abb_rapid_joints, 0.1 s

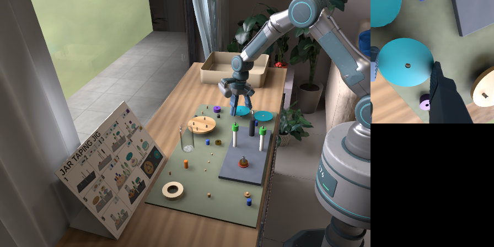R joints 48 41 100 17 38 0, 454 -397 44, 16 9 -98, 86 48 18, 85. Torso joints 228. Base. Camera 677 841 856, 1 -82 -57, -100 4 -8
MoveAbsJ [47.6,41.1,99.5,16.9,38.0,-0.2], vmax, fine, tool0;
g_MoveTo 85.0;
Set_torso [228.2];
Set_base [0.0,0.0,0.0];

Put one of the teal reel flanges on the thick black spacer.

MoveAbsJ [47.1,37.5,100.3,16.0,40.6,1.5], vmax, fine, tool0;
g_MoveTo 78.9;
